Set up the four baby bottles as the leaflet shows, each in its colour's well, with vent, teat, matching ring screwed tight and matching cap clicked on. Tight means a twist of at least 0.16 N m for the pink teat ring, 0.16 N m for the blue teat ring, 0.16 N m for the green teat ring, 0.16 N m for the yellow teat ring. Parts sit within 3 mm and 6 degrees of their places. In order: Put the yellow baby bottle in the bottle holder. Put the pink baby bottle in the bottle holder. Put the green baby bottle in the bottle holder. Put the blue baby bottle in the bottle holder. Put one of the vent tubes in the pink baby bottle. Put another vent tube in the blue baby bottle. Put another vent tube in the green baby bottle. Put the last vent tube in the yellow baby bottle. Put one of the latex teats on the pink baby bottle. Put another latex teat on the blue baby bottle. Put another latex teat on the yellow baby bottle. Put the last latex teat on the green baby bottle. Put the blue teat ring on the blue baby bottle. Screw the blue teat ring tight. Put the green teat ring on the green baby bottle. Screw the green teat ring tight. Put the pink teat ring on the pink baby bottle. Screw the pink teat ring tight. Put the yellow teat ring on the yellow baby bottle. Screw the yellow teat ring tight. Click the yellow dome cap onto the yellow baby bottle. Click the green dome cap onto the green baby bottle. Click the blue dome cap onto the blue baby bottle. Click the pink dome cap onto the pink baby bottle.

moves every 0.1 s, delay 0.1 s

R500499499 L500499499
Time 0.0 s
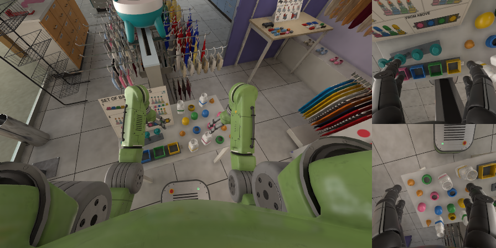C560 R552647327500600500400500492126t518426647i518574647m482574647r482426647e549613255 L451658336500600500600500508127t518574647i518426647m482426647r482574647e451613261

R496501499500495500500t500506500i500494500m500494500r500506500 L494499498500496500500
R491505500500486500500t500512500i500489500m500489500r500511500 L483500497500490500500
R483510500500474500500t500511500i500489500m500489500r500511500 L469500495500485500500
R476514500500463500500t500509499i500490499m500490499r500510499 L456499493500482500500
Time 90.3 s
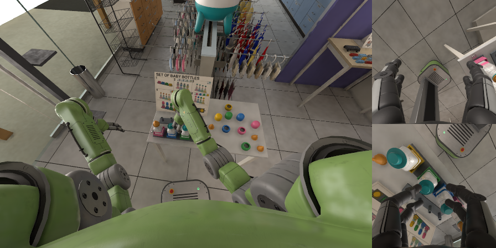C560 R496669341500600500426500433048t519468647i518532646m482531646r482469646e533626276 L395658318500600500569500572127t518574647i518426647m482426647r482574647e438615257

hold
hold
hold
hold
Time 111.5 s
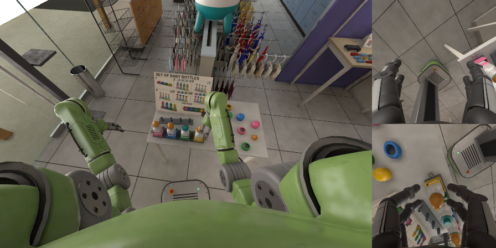C560 R539666337500600501450500413053t519465646i518535647m482535647r482465646e548624262 L395658318500600500569500572127t518574647i518426647m482426647r482574647e438615257

R561498493
R561499494
R561500495
R561500496
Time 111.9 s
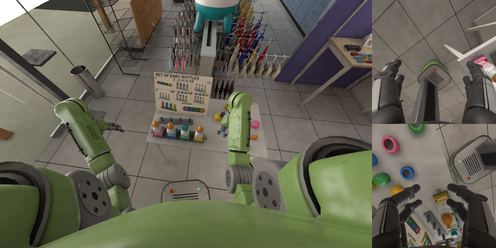C560 R564665335499600500450500413053t519465646i518535647m482535647r482465646e552623261 L394658318500600500569500572127t518574647i518426647m482426647r482574647e438615257

R561501498
R561501500
R561502501
R561505502
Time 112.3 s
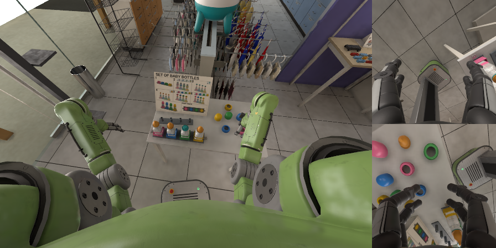C560 R590666334499600500450500413053t519465646i518535647m482535647r482465646e559621268 L394658318500600500569500572127t518574647i518426647m482426647r482574647e438615257

R560510504
R559515505
R555523505
R549530506
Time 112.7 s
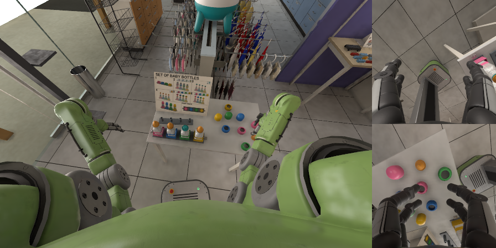C560 R615671336499600499450499413054t519465646i518535647m482535647r482465646e571620276 L394658318500600500569500572127t518574647i518426647m482426647r482574647e438615257

R538538505
R526541504
R514538502
R506530500
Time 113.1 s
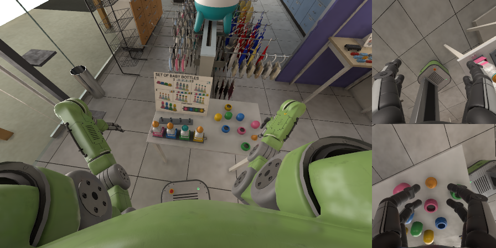C560 R629690338499600499450499413054t519465646i518535647m482535647r482465646e578623281 L394658318500600500569500572127t518574647i518426647m482426647r482574647e437615257

R502519499
R500510500
R500504500
hold
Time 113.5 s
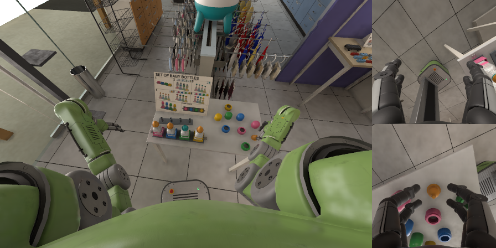C560 R630695339500600500450500413054t519465646i518535647m482535647r482465646e579624282 L394658318500600500569500572127t518574647i518426647m482426647r482574647e438615257

hold
R499499499
R499500499t500503500i500497500m500497500r500503500
R499507499t500508500i500492500m500491500r500508500
R499514499t500512500i500488500m500488500r500512500
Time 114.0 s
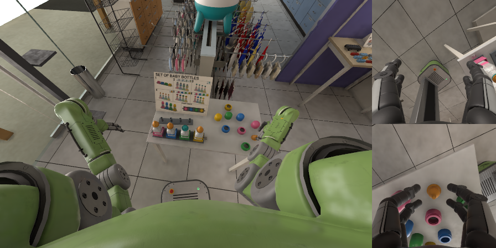C560 R630697339500600500450500413048t519468647i518532647m482532647r482467647e579625282 L394658318500600500569500572127t518574647i518426647m482426647r482574647e438615257

R499519498t500505500i500496500m500496500r500505500
R500520499t500504499i500493499m500493498r500507499
R500518499t500502500i500498500m500497500r500502500
R499514499t500501500m500498500
